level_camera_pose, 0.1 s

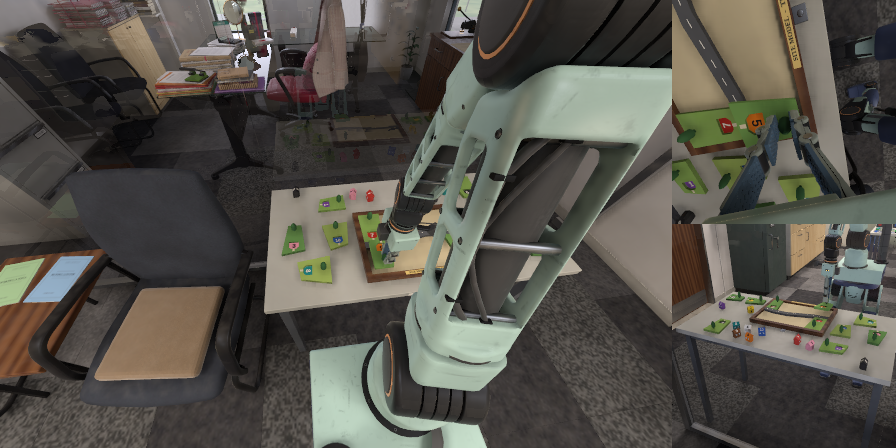R 155 598 373, 0 99 12, 13 12 -98, 18. Base. Camera 1412, 0 77 64, 100 0 0
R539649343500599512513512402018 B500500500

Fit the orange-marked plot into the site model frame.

R539650343500599512513512402010
